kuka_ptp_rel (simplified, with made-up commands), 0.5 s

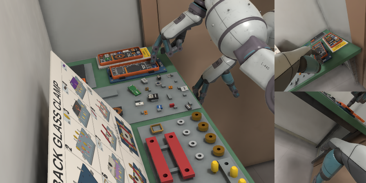R joints -16 13 -15 121 -6 -62 20, 351 -147 676, -9 -2 -100, 99 3 -9, 119, tips 21 -14 152, 30 130 154, 6 130 154. L joints 40 13 -65 115 -5 -107 75, 503 -111 881, 1 0 -100, -98 -21 -1, 0, tips 44 -96 117, 40 -136 149, 8 -50 80. Torso joints 553. Base. Camera 585 902 1407, 6 -84 -54, -99 1 -11

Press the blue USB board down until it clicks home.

L: PTP_REL {A1 0.41, A2 0.74, A3 1.48, A4 3.03, A5 0.88, A6 -2.45, A7 -1.36}
